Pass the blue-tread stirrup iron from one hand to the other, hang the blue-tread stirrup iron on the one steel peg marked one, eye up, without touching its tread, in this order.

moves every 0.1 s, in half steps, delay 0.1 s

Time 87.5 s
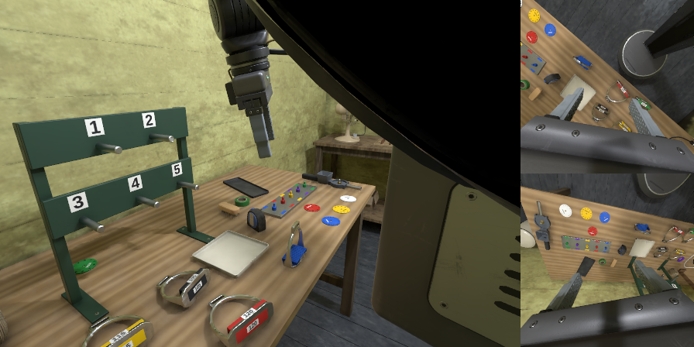C518 R578500465459591506491502400094e652444416 L503532371522597511499512401082e460432315

R532560539531448525500 L531608568504438478500e480602565
R516570530533450524497 L530608570504438478490
R503576520536452523500 L530608570504438480500
R496578516538454524496 L528606569506440481491
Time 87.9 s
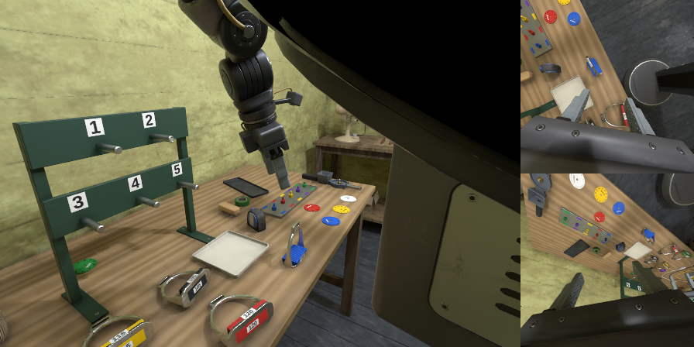C518 R582511471444583507519521404087e660458417 L508549383528594521534511407063e458446324

R491582512540454525500 L528606569506440481500
R490582509540454525497e511672511 L527606567506440481496
R490582509539454522500e493662506 L526598564503444482500
R493580508537456521500e492622499 L522590558502448484500
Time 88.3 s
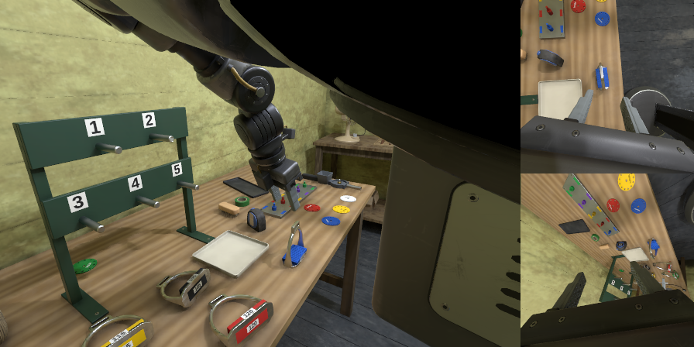C518 R581526473429570507540548422080e666486419 L514569396528590534568506427050e458469334

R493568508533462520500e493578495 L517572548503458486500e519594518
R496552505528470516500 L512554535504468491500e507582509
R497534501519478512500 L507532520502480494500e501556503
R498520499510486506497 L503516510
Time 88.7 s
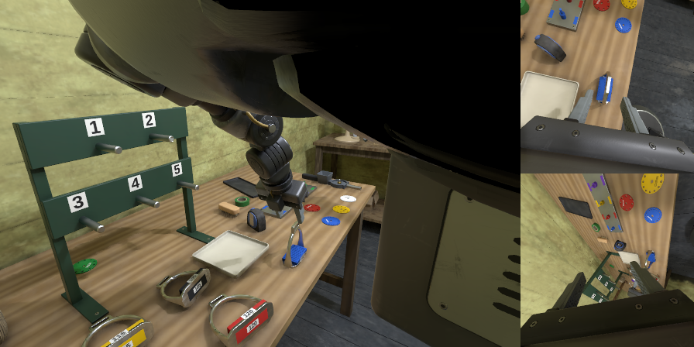C518 R580539474420560502549567445080e665504418 L517583404526587542585500447050e461487338

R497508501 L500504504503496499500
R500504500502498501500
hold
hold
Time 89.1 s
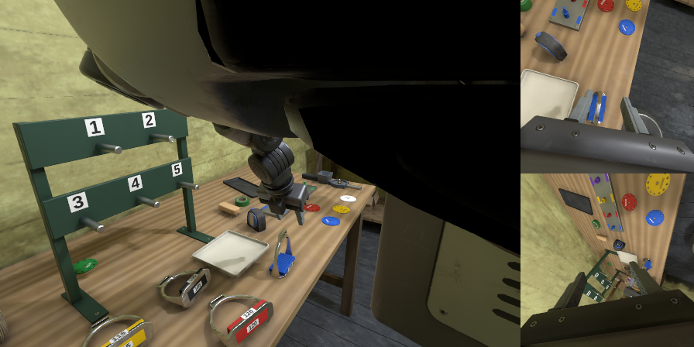C518 R579541474419558500550570449077e664505418 L517584405525586544586500450050e461491338

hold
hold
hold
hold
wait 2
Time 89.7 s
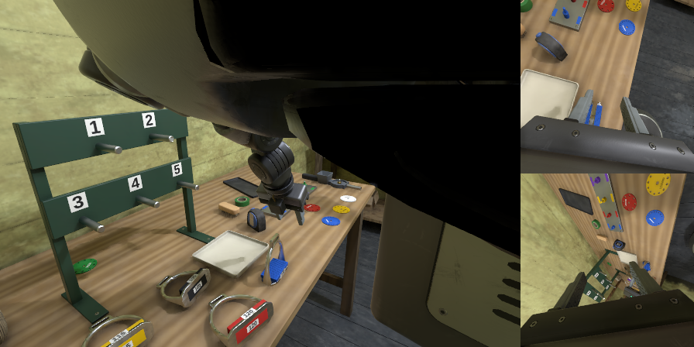C518 R579541474419558500550570449077e664505418 L517584405525586544586500450050e461491338

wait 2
R493502497504498501500 L490500487
R483506493509494504497 L478502474500498500500
R467514487519488507500 L457504451500494500500
R452522481528484511500 L444506435498492499500
R431532472536478517500 L441514433500492500500
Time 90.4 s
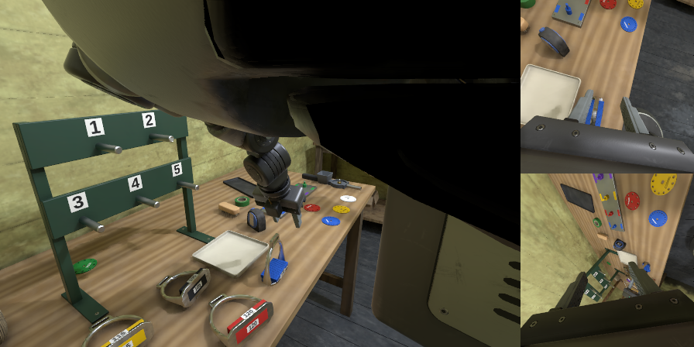C518 R577542473417556500550574455074e664508418 L514584401524586544587501451050e457490335

R418538467544472520494 L452522448
R411542464549468522500 L475536477500498500500
R410544466551468523497 L494544504498498499484
R409544464551466523500 L509548521
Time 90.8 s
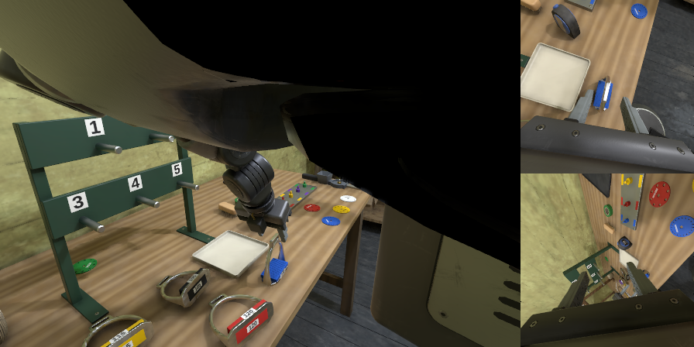C518 R560550467411545499545589490065e659522417 L505589391523586545589500454050e448494329

R410544462551466523497 L511544522500500500482e526534517
R413540463549470522500 L509532514
R423536465544472520500 L503518508500500500470
R438530471535478516500
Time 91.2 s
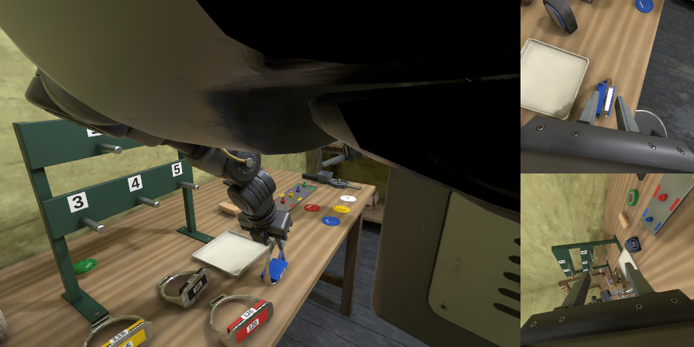C518 R546557461406534493532592524062e652530417 L506596395523586545589500454030e451499331

R456522480526484510500
R474514490515492506500
R489506496507496503500
hold
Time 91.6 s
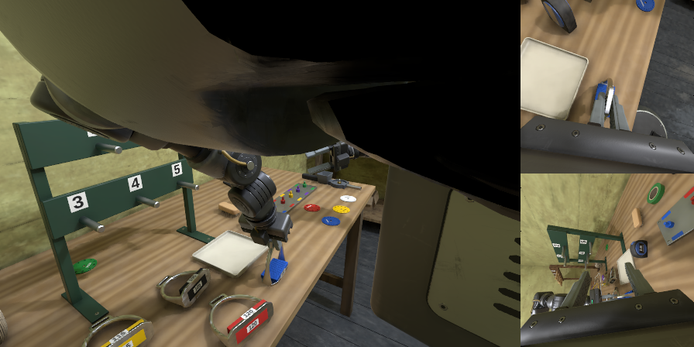C518 R536562457405528488520588544062e645536418 L506597395523587544589500454010e452500331

hold
hold
R488504493507496503486 L500492500
R475510488515490506474 L500480500
R460514477523486512500 L499458502
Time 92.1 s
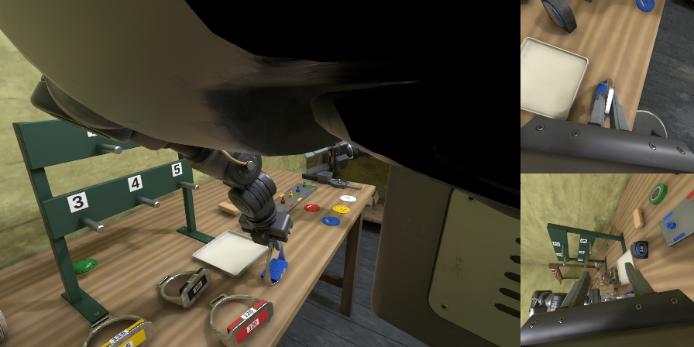C518 R535562456405528487519587546062e645536418 L506597395523587544589500454010e452499331

R450514469529484514500 L496438500502496501500
R439506454538482517500 L487418501502486501500
R431496442547480523500 L474406500500476500500
R421490429556478527500 L458406503501462498500e488426491
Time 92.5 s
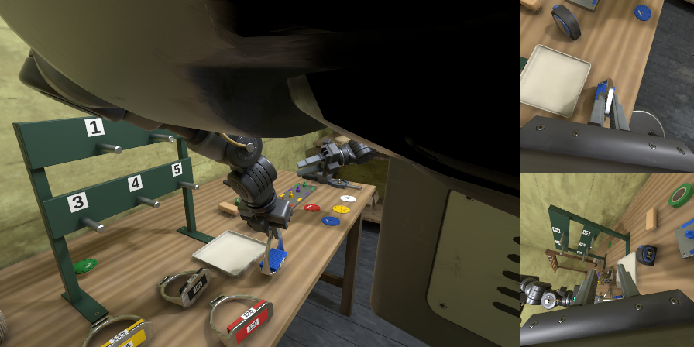C518 R524564449404521481504576565036e637541419 L505585395520587546591501459010e450489330

R412490419563476532500 L445414504501450498500
R404488416566476533500e437536496 L438426503500440500500
R405490415566474533500e429532500 L434434504500438500500
R405490415566474533500 L432438503502436501500
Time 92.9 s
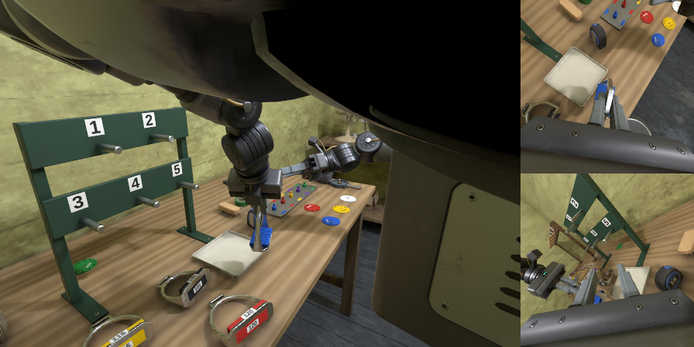C518 R510563436404512474482547586036e629546418 L496571396507587549599500486010e449479329

R407490415566474533500 L432440503502436501500
R409492416565474532500 L437444501500438500500
R415492421561476531500 L442448500500444500500
R431494436551480525500 L453458498500456500500
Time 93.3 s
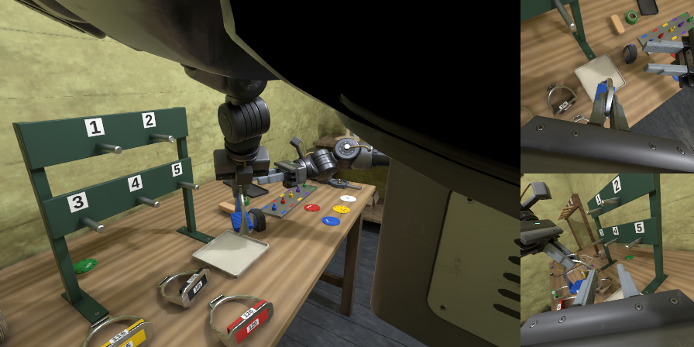C518 R492561420408506461461501592036e614549420 L484560396487587548596500527010e451470329

R448496451538486519500 L464468498502468501500
R473498472522492511500 L481482499500482500500
R489500485511496504500
R498498495
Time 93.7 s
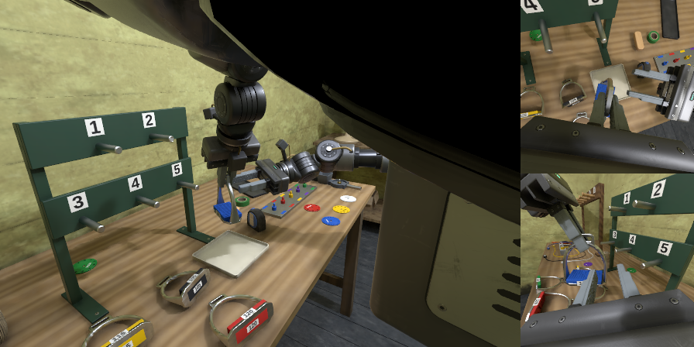C518 R481561410412505453454471584036e603549421 L476554396476587544587500549010e453465329

L503498499
hold
hold
hold
R495498496
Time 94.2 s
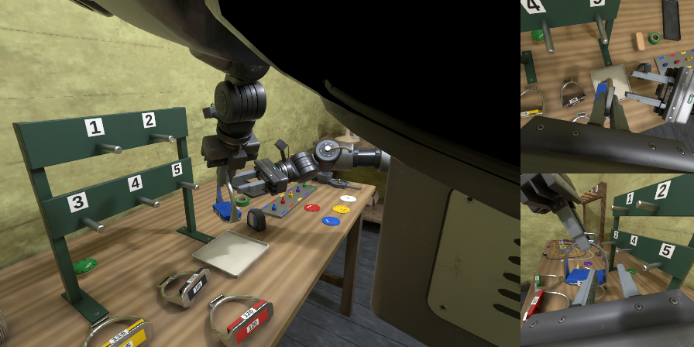C518 R481560410412505453453470583036e602548421 L476554396476587544587500549010e453465329

R487498490
R473496483
R462496476499500502494
R454494471
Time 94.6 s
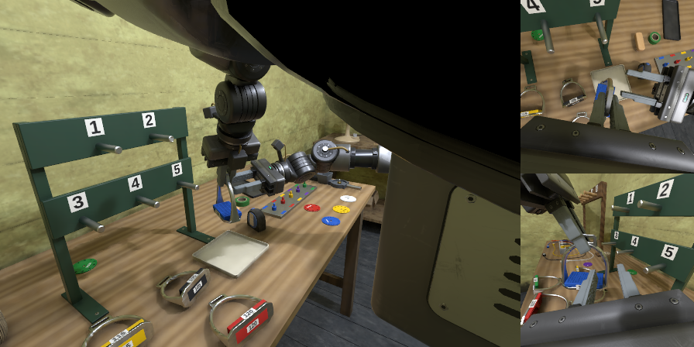C518 R476560407412505452453470583036e599549420 L476554396476587544587500549010e453465329

R454496471502500501490
R460494475502500501500
R469496481
R483496489
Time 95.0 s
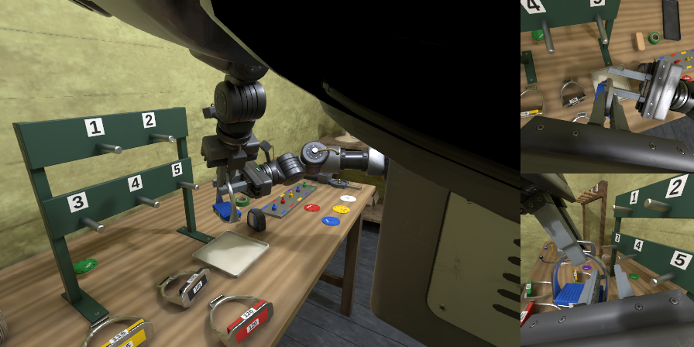C518 R469559403412505452453469583026e593550419 L476554396476587544587500549010e453465329

R493498495
hold
R501500498500500500474
hold
hold
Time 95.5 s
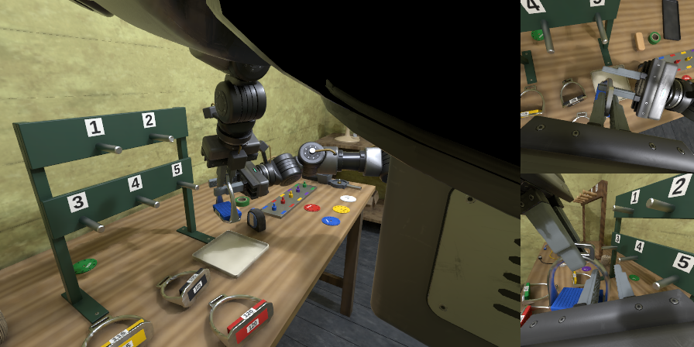C518 R468559402412504452453469583026e591550418 L476554396476587544587500549010e453465329

hold
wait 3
R500498500
hold
hold
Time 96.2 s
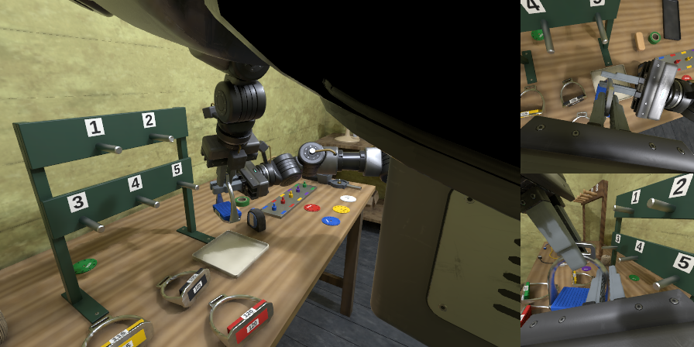C518 R468559402412505452453469583009e591550418 L476554396476587543587500549010e453465329

L501500498502500501530
hold
hold
hold
hold
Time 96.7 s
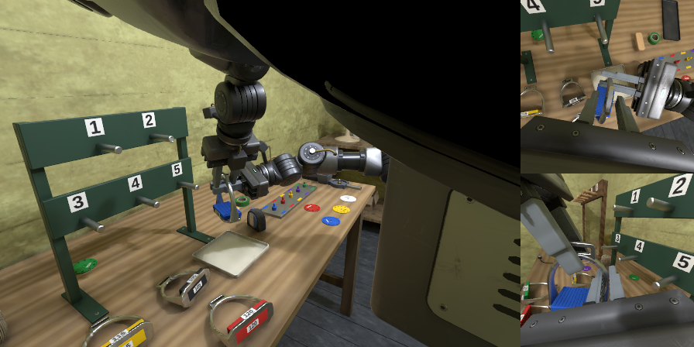C518 R468559402412505452453469583009e591550418 L476554396476586544587500549040e453466329

hold
L503494497
L505484493
L509468484e503470493
L515448474e502450484
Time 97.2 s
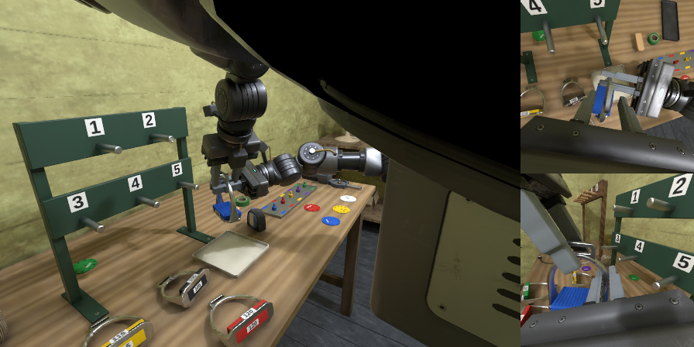C518 R467559402412505452453469583009e591550418 L477551395476586544587500549040e453463329

L519434462503502499500
L520424456505506498500
R497494497500502500500 L519418452509510495503
R489490496498506499500 L519408447511514494500
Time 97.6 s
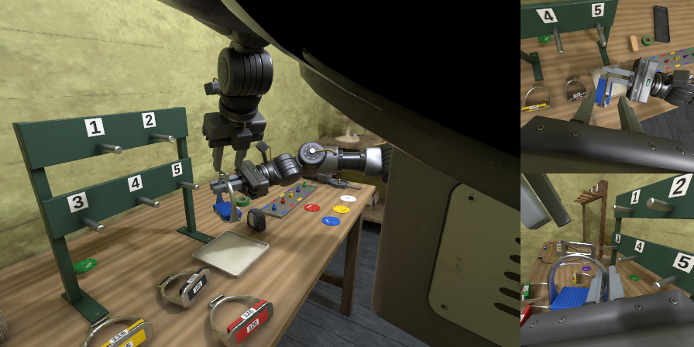C518 R468559402412505453454469583009e591550418 L481538388478585548589497546040e451452322

R477480488499512497500 L521400442514518493508
R462466483498520495500 L523394436516520491500
R443450475499530493500e468522472 L524392434516520491506e464436402
R428438469499538491500 L522390434516520491500e469440395
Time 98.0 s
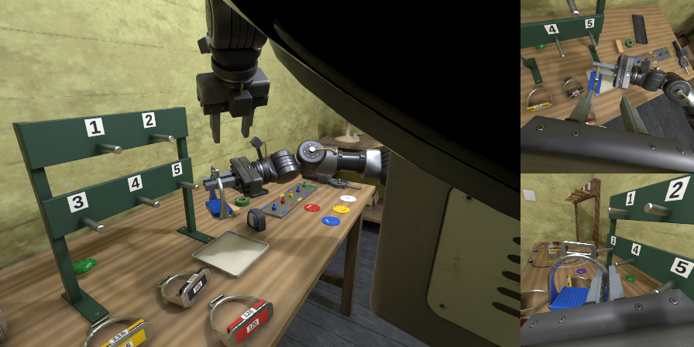C518 R461554400407507463463470588009e588553416 L485518376489581558593488534054e444441306

R417428465498544488500 L523394438516518491504e471448394
R415424464498546488500 L522400440514518491500e473462396
R419428465497544490500 L518416449511516494500e478472409
R429438467497540490500 L515434463509512495500e483482429
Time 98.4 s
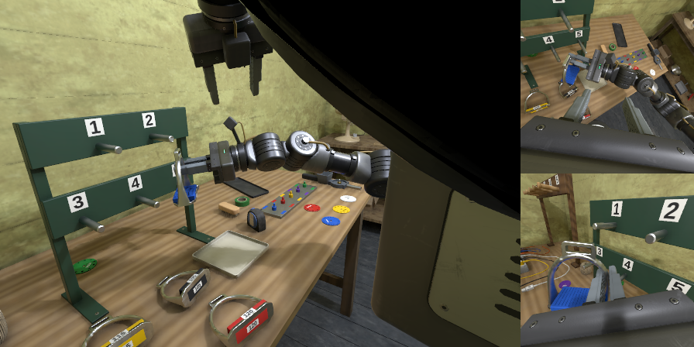C518 R447543394402513487484472595009e577555410 L488501366499575566596482523058e441433291

R445450476499532493500 L511460478506508496500e492492456
R462462483498522495500 Le496496479
R478478491499514497500 L505494498500502500503
L502500501
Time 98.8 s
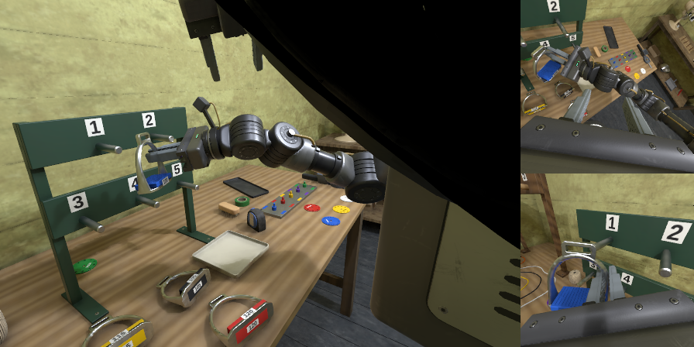C518 R436534389402518507502472596009e560554401 L490494362503573568596479518058e439431281

L502500501500500500500
hold
L501500498
hold
R501498498
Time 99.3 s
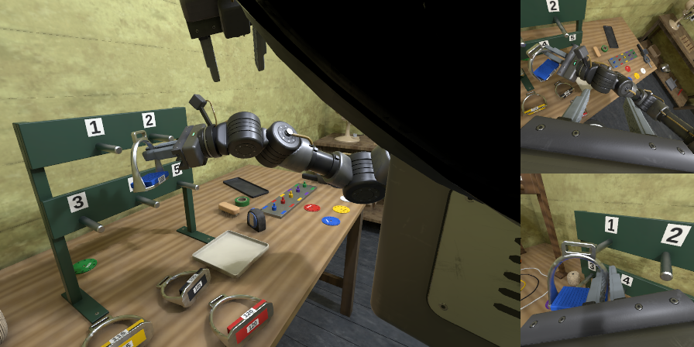C518 R436533389402518508503472596009e560554400 L490494362503573568596479518061e439431281

hold
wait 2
R490496503499504502500
R478494506501510503500e482490497
R459492511504522506500e462476498
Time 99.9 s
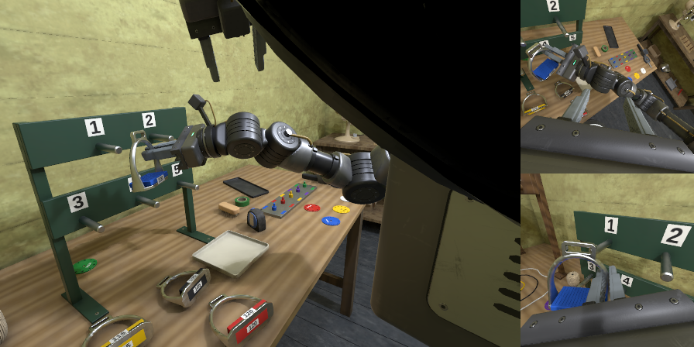C518 R434533390402517511505472596009e558553400 L490495362503573568596479518061e439431281

R445492519507530509500e447460498
R440494526508534512500e435456489
R443496529508536512500e432454481
R454500529506532511500e436460477
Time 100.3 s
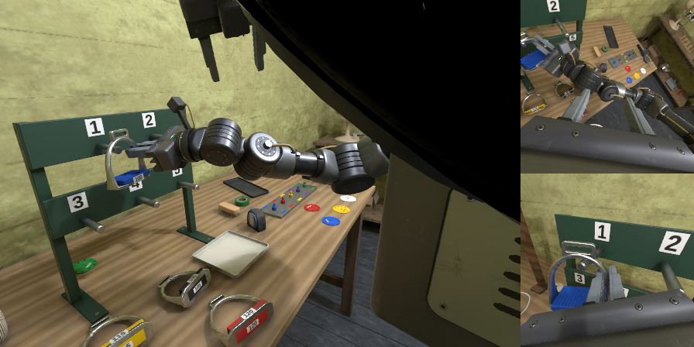C518 R425532394405511528523469592009e551548399 L490495362503573568596479518061e439431281

R465502529504528510500e445462476
R478506522503520508500e464472483
R490508513502512505500e480482492
R499508504e491490501
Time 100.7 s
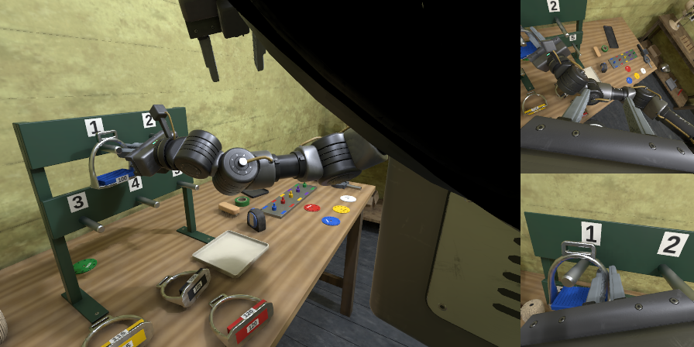C518 R419534398410504544540467586009e540541395 L490495362503573568596479518061e439431281

R501504503e497490507
hold
hold
hold
